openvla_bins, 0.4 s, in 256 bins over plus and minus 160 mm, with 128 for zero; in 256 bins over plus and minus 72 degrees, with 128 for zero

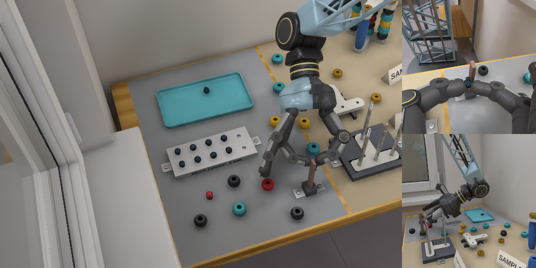R 226 60 1030, 6 99 -15, -100 6 5, 7, tips 0 -17 159, 30 101 174, 0 13 161, -30 95 177. Base. Camera 1715, -8 -62 -78

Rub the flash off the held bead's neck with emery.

129 125 127 128 128 128 0 128 128 128 128 128 128 128 128 128 128 128 128 128 128 128
